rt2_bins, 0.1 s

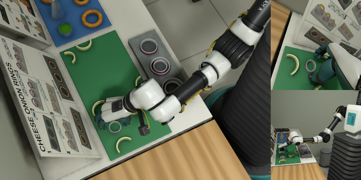R 612 -280 845, 0 0 -100, 79 -62 0, 52, tips 15 13 124, 24 81 125, 6 81 125, -10 40 66, -21 39 59. Base. Camera 863 93 2065, -28 -31 -91, -75 66 1

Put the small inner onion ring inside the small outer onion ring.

0 128 128 128 128 128 128 117 128 128 128 128 128 128 128 128 128 128 128 128 128 128 128 128 128 128
